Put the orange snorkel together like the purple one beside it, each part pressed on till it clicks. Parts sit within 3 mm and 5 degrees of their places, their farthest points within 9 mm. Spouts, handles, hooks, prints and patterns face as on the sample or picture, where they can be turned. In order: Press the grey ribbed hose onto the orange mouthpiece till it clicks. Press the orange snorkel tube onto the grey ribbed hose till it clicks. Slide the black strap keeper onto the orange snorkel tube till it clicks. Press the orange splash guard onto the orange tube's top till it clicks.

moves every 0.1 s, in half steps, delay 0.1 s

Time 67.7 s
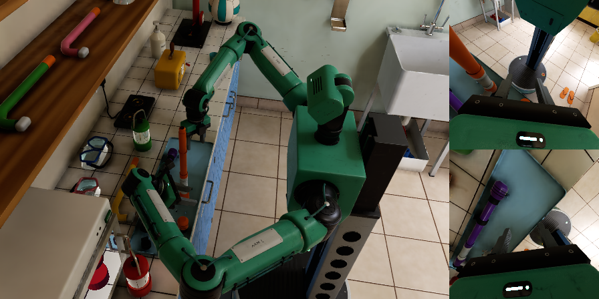C543 R482760527499600499577501564059e530679604 L483749452574562527534500406047e496712359

L476512471499550510500e469496553
L474514470499550510500e475492546
L471514469499550510500e477484547
L464516468501550509500e480464550
L461518467501550509500e487444550
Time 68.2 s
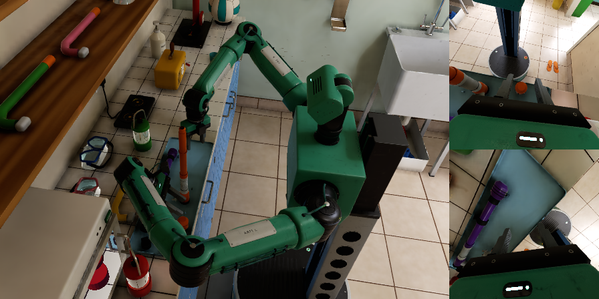C543 R482760527499600499577501564059e530679604 L475753444572569491486500401047e489710371

L459518467500550511500e492440548
L456518468503552510500e495448545
L456520470506552508500e496460541
L454522469506550508500e498464537
L454520469506550508500e501462532
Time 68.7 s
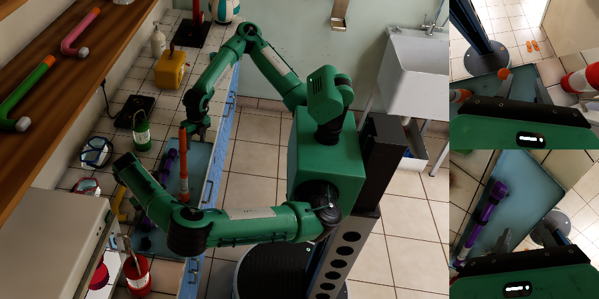C543 R482760528500600499577501564059e530679604 L462759435555574461442501419047e487695383

L456518470507550509500e502474520
L457520472507550509500e500494506
L458524475506546506500e498508499
L467530480505536504500e496512499
L477534486503526503500
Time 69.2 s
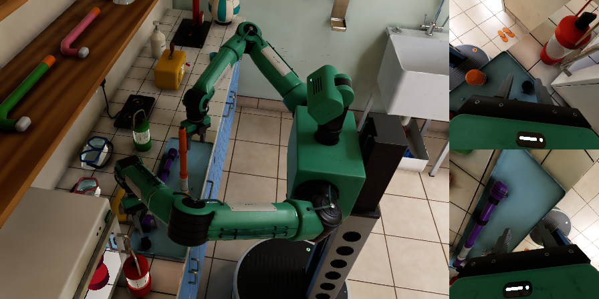C543 R482760527499600499577501564059e530679604 L449765427529580447412500453047e488690386

L488534492503516503500
L495530496502506501500
L499522497500502500500
L502516501
hold
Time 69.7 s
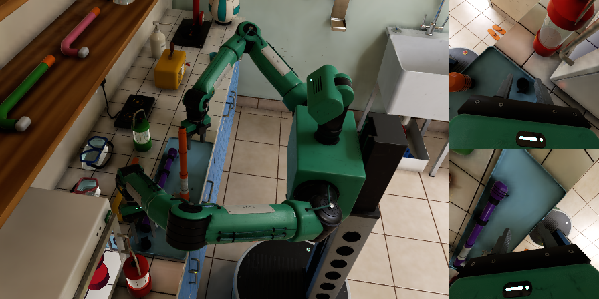C543 R482760527500600499577501564059e530679604 L447774425523581445407500462047e487694386

hold
L503498499
L503504499
L503510499
L502518501
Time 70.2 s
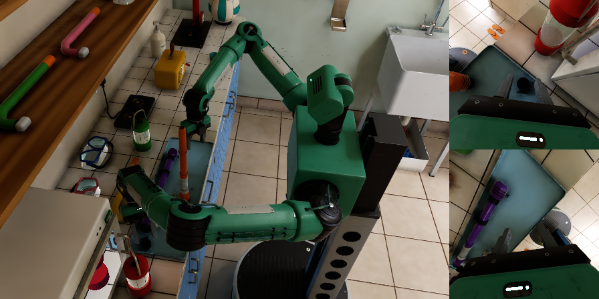C543 R482760527499600499577501564059e530679604 L447775426523581445408500462047e486695386

L502526501
L502530501
L503528499
L503520499
L503512499
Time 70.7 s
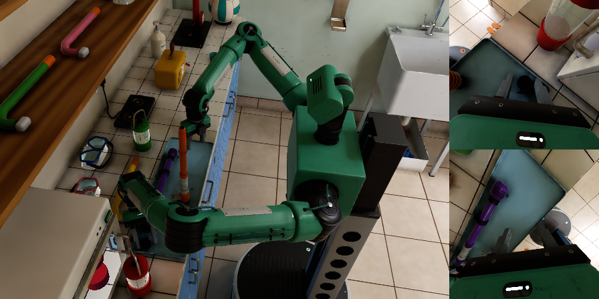C543 R482760528499600499577501564059e530679604 L447783426523581445408500462047e485699386

hold
hold
L502502501500502500460
L502502501500502500460
L502502501502500501460
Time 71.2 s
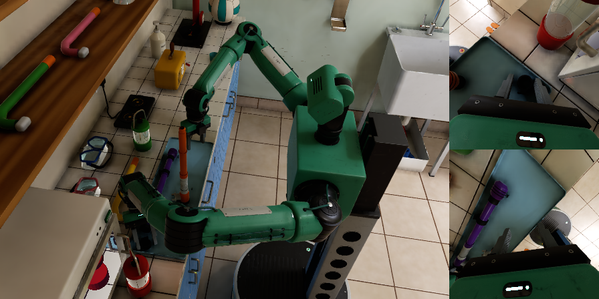C543 R482760527499600499577501564059e530679604 L447783426522581445407500463035e485700387

L503502499502500501490
L503502499500500500490
L503502499500500500490e497500509
hold
hold
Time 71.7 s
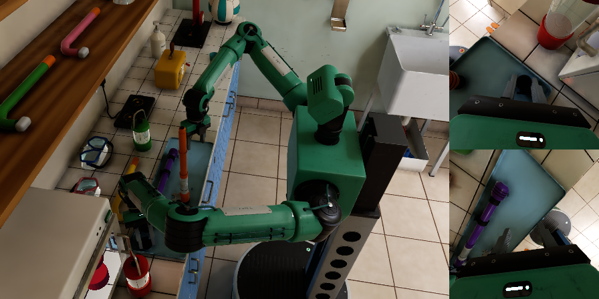C543 R482760528499600499577501564059e530679604 L447783426522581445407500462031e485699387

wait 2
L503492499
L503482499
L504460501502506501500
L507440505500512500500
L510420508500518500500e513456500
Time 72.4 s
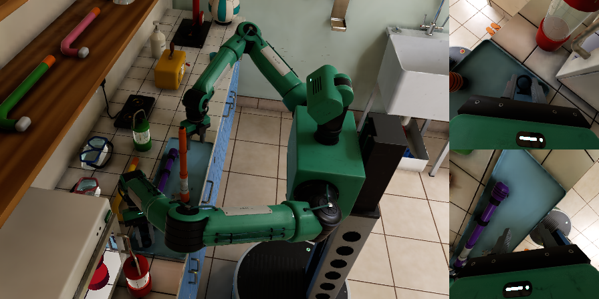C543 R482760527500600499577501564059e530679604 L447779426521581445407500464031e486697386

L511406512500522500500e518444502
L512398515500528500500
L514396515498532499500
L514394515498532499500e527442503
L514394515500532500500e536422513
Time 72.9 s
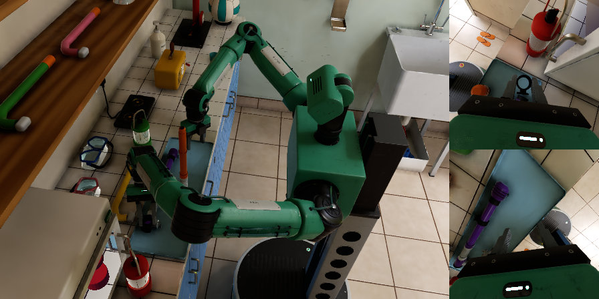C543 R482760528500600499577501564059e530679604 L449754429507581442401500487031e491682384

L513396517500532500500e538426511
L514396520500532500500e537440509
L516400527500536500500e543434515
L520402534500540500500e543438517
L525406545500544500500e540448514
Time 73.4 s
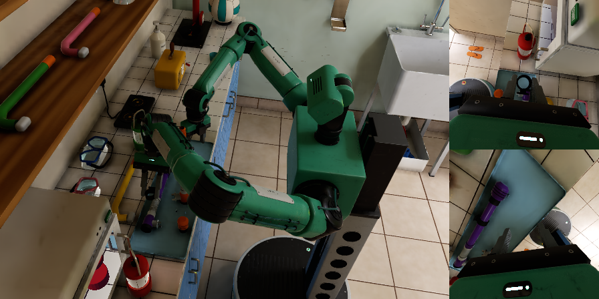C543 R482760527500600499577501564059e530679604 L452725435489581443402500520031e503662386

L527412550500546500500e546444520
L528412554499548502500e546448520
L529414557500548500500e534466512
L530422559500548500500e525478509
L529432561500550500500e519482507
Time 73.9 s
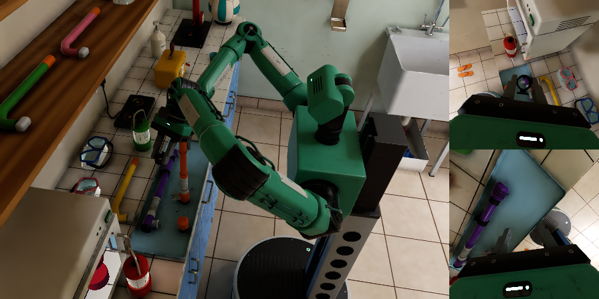C543 R482760528499600499577501564059e530679604 L459700450465581453420500560031e516648390

L531442562500550500500e513486505
L535452563500550500500e509492503
L535462563500550500500e505496504
L532470560502548501500e501498503
L527484550502538501500
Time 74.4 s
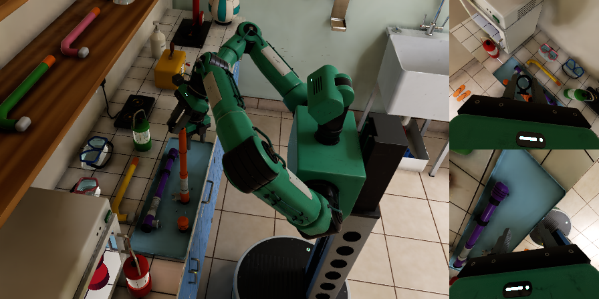C543 R482760528500600499577501564059e530679604 L468685468447581474458501591031e520644391

L522500535500528500500
L514516522500518500500
L507524509500510500500
L504522501
L503516499
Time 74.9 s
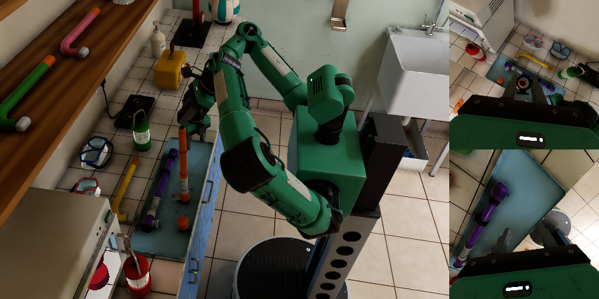C543 R482760528499600499577501564059e530679604 L472686477442581488481501598031e519645391

hold
L503502499
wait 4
L503498497
hold
hold
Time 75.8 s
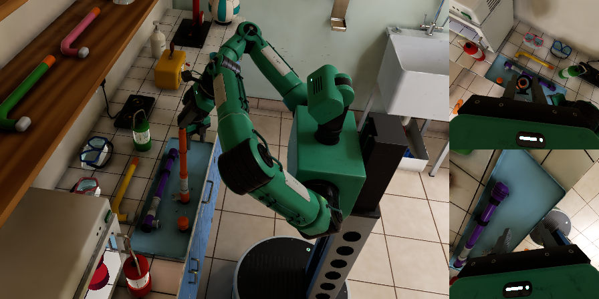C543 R482760528499600499577501564059e530679604 L473689477442581488481501598031e518646391

hold
L501500498
L501504498
L501508498
L499512497502502501500
L501514498
L501516498e497502501
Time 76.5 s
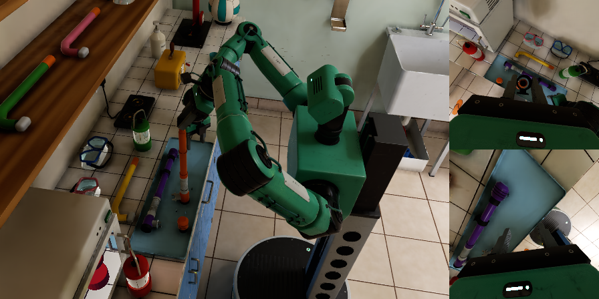C543 R482760528499600499577501564059e530679604 L472691477442581489482500598031e517647390

L503518499
L504518499
L503520499
L501522498
L501526498
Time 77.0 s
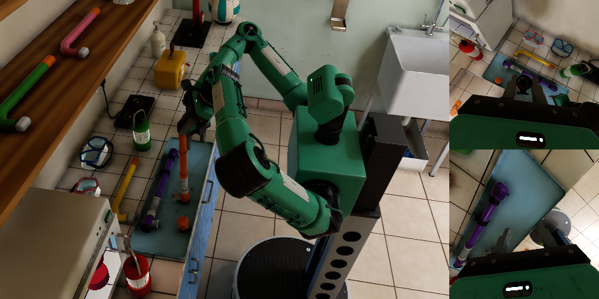C543 R482760528499600499577501564059e530679604 L472696477442581490482500598031e516648390

L503530499
L503534499
L503536499e490508505
L503536499e490508505
L503534499e487510506
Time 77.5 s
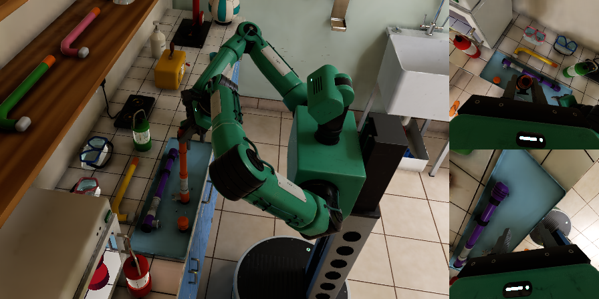C543 R482760528499600499577501564059e530679604 L472706477442581489482500598031e514650390

L503534499e485512505
L503530499e487510506
L503522499
L503514499
hold
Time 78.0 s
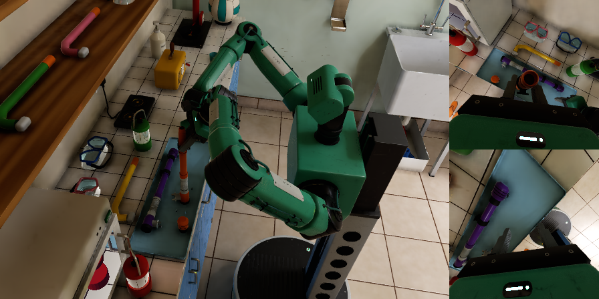C543 R482760528499600499577501564059e530679604 L472714477442581490482500598031e511652391

hold
hold
L503500499
L501502498
L501506498
L503508499
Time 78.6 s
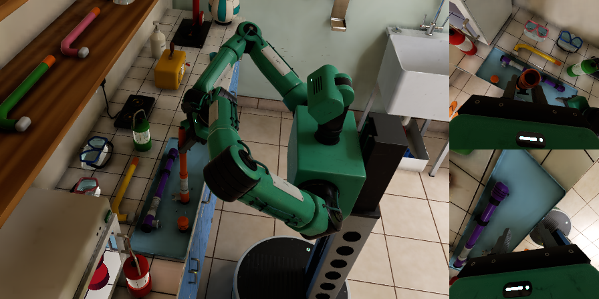C543 R482760528499600499577501564059e530679604 L472716477442581490482500598031e510652391

L503510499
L503510499
L503510499
L501516498
L501520498
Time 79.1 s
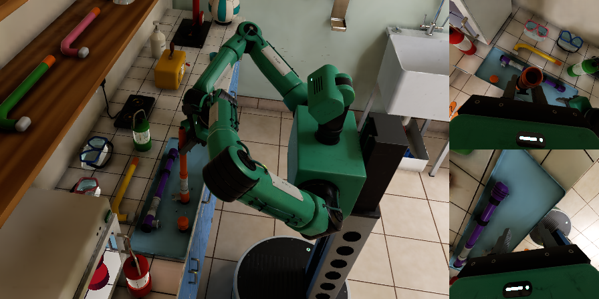C543 R482760528499600499577501564059e530679604 L472717477441580490482499598031e510653392

L499524497
L499530497499500496500
L498532495
L499500497500500500500
L497500497499500496500
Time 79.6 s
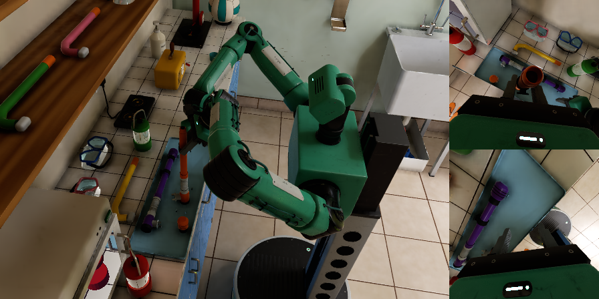C543 R483760528499600499577501564059e530679604 L473718477440580490482499598031e509653392

hold
L505500498500500500500
hold
hold
L501502498
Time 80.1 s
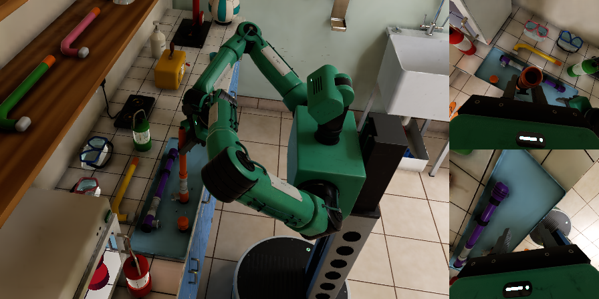C543 R482760528499600499577501564059e530679604 L472718477441580490482499598031e509653392

L501502498501500498539
L501502496499500497500
hold
hold
hold
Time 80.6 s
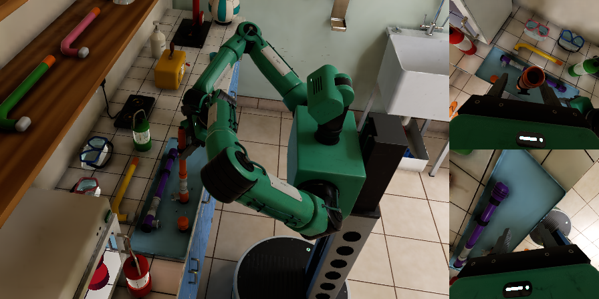C543 R482760528500600499577501564059e530679604 L472718477442581489482500598070e509653392

L508496501
L515494501
L527492503
L539488505501500498500
L547492504502502494500
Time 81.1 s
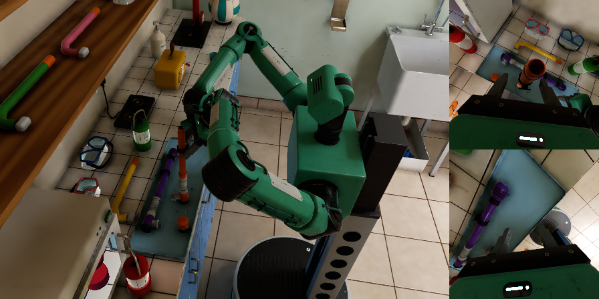C543 R482760528500600499577501564059e530679604 L475717477442581489482500598070e510652392

L554504502501506490500e506496496
L549520492502508484500e498508482
L537536479504510476497e483528464
L520552462503514473500e475548445
L506564447503514473500e475560432
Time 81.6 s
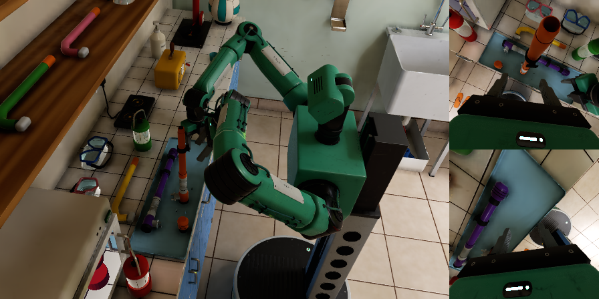C543 R482760528499600499577501564059e530679604 L487721476453588494488500599066e510654388

L496570437503512473500e480570423
L490570433502512475500e487572421
L483570433500514475500e490574426
L477568433498514474497e493574434
L471568439498512474500e493572447
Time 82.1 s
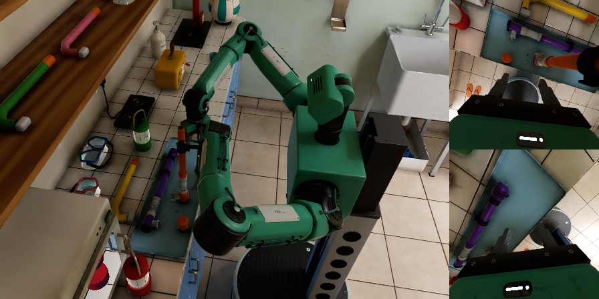C543 R482760527499600499577501564059e530679604 L486738461473596500500499600067e506672367

L466566446498512474500e494560462
L471562456497512478500e491550476
L477556469497510484500e488546485
L486550480499506491500e489534494
L493540489499502496500
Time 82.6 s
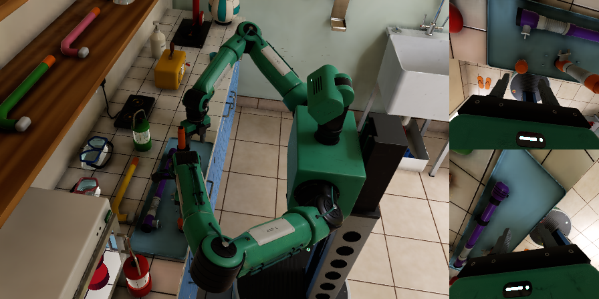C543 R482760527499600499577501564059e530679604 L477758446498600500513500599064e504688357

L499528497
L502518501
L502508501
hold
hold
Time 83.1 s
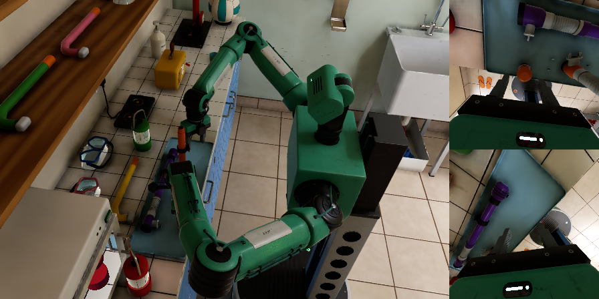C543 R482760527499600499577501564059e530679604 L476766444500600500513500599064e503692357

hold
hold
hold
L503498503
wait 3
L502502501
L502508501
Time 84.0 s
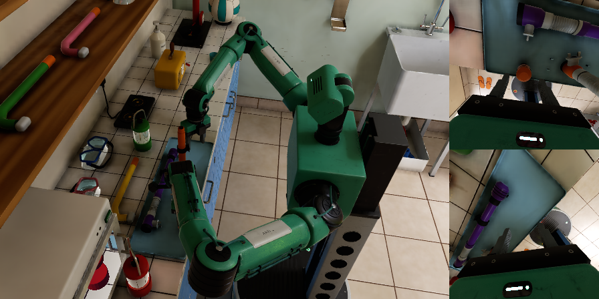C543 R482760527499600499577501564059e530679604 L476766445500600500513500599064e502692357

L503518499
L503526499
L502532501
L502534501e491510507
L502532501
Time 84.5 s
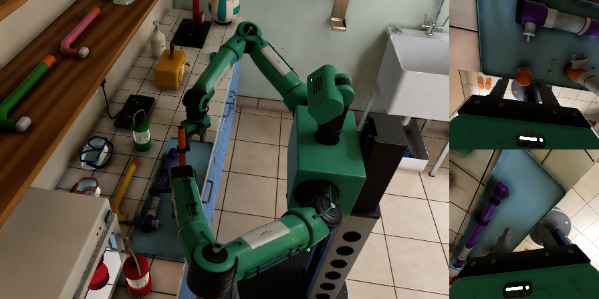C543 R482760527499600499577501564059e530679604 L476771445500600500514500599064e501695357

L502526501
L503518499
L503512499
hold
hold
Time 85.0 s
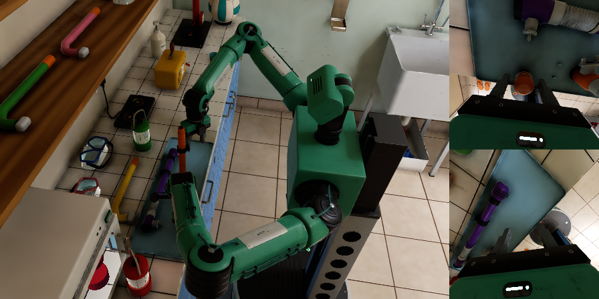C543 R482760527499600499577501564059e530679604 L476779445500600500513500599064e500697358

L502498501500500500460
L502498501500500500460
L502498501500500500460
L502498501500500500463
hold
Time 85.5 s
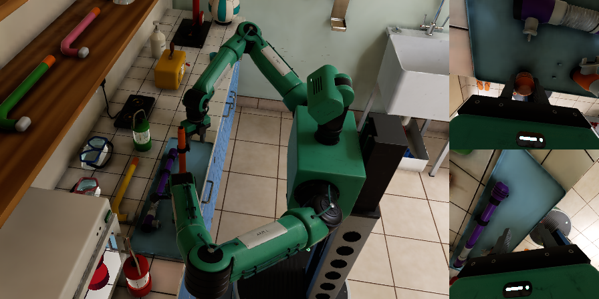C543 R482760527499600499577501564059e530679604 L476779445500600500513500599036e500697358

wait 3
L503490499
L503480499
L501464503
L501446504
L500428506e509466505
